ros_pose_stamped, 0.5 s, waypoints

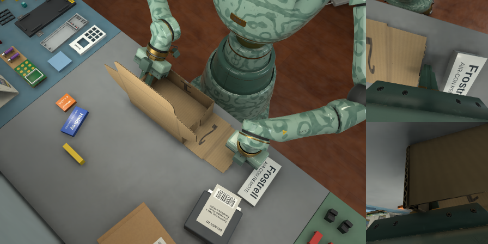R 466 -129 31, 61 1 -80, 0 100 1, 9. L 449 266 12, -1 0 -100, 1 100 0, 0. Base. Camera 791 316 935, -32 -26 -91, -65 76 1
right_pose: {position: {x: 0.4659, y: -0.1290, z: 0.0308}, orientation: {x: 0.000, y: 0.948, z: 0.003, w: 0.320}}
right_gripper: {position: 0.0088}
left_pose: {position: {x: 0.4487, y: 0.2664, z: 0.0120}, orientation: {x: -0.003, y: -1.000, z: 0.001, w: 0.003}}
left_gripper: {position: 0.0000}
base: {forward: 0.0000, left: 0.0000, turn_left: 0.000}

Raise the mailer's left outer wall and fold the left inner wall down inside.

right_pose: {position: {x: 0.4672, y: -0.1298, z: 0.0252}, orientation: {x: -0.001, y: 0.944, z: 0.004, w: 0.330}}
right_gripper: {position: 0.0000}
left_pose: {position: {x: 0.4485, y: 0.2554, z: 0.0132}, orientation: {x: -0.006, y: -1.000, z: 0.017, w: 0.004}}
left_gripper: {position: 0.0004}
